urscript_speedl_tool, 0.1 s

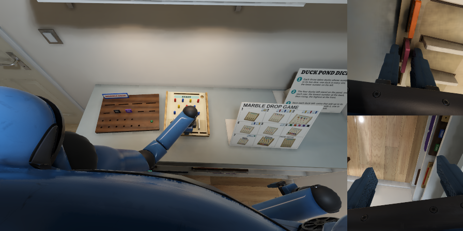R 479 749 -3, 0 100 0, -31 0 95, 94. L 83 832 365, 0 100 0, 4 0 100, 22. Base. Camera 876, 0 87 50, 100 0 0

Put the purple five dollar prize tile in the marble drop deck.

speedl(in_tool([0.000, 0.000, 0.000, 0.00, 0.00, 0.00]), a=5) # right
rq_move(0) # right
speedl(in_tool([-0.001, 0.003, -0.037, 0.00, 0.00, 0.00]), a=5) # left
rq_move(196) # left
set_base([0.000, 0.000, 0.00])
